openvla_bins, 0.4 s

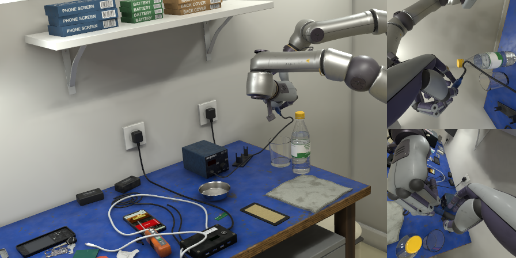R 270 -104 1798, 4 95 30, -99 6 -8, 34, tips 17 26 137, 25 77 138, 5 77 138, -11 31 88. L 278 -77 1758, -13 31 94, -93 28 -22, 0, tips 16 -37 136, 23 -63 138, 6 -32 79, -11 -28 70. Camera 780, -9 -94 -33

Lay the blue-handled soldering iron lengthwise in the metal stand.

128 134 129 128 128 128 59 128 130 128 128 126 128 128 126 128 128 128 128 128 128 128 128 128 128 0 128 128 128 128 128 128 128 128 128 128 128 128
